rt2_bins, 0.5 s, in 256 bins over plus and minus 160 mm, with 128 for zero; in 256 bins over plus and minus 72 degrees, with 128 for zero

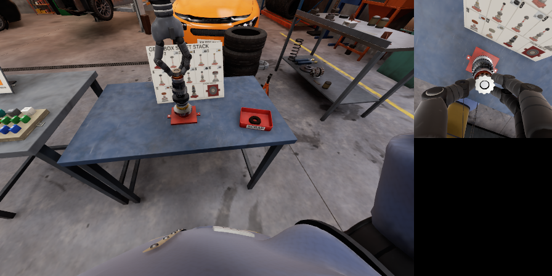R 731 88 255, 1 -2 -100, 44 -90 3, 30, tips 0 -26 175, 15 27 177, -15 26 177. Base. Camera 132 -7 525, 63 -4 -77, -6 -100 0

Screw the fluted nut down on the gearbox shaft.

0 130 128 128 128 128 27 230 128 128 128 128 128 128 128 128 128 128 128 128
